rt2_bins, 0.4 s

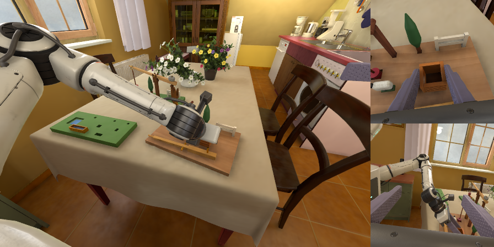R 375 -113 355, -1 100 -7, 100 1 -1, 128. L 554 124 62, 72 -4 -70, -5 -100 0, 51. Base. Camera 150 35 418, 73 32 -60, 40 -92 0

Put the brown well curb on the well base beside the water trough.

0 128 128 128 128 128 128 0 123 162 167 119 106 117 173 128 128 128
